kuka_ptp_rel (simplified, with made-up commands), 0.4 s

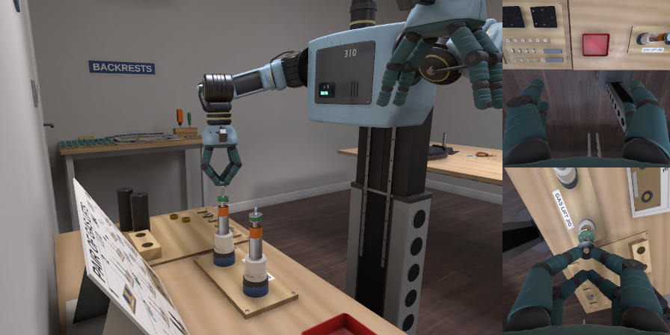R joints 70 40 -80 114 75 -91 92, 409 -101 214, 1 4 -100, 94 -33 -1, 9, tips 19 -12 130, 19 13 130, -19 7 129, -19 -4 129. L joints -37 87 67 126 106 -115 127, 321 371 412, 0 0 -100, 0 -100 0, 112, tips 19 66 131, 19 -66 131, -19 -66 131, -19 66 131. Torso joints 775. Base. Camera 758 632 416, -50 -84 -21, -86 51 0

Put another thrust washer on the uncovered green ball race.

R: PTP_REL {A1 -0.48, A2 -0.70, A3 -0.17, A4 -0.55, A5 -0.90, A6 0.78, A7 0.09}
R: GRIP(0.0)
L: PTP_REL {A1 0.03, A2 -0.01, A3 0.03, A4 0.08, A5 0.05, A6 -0.03, A7 0.08}
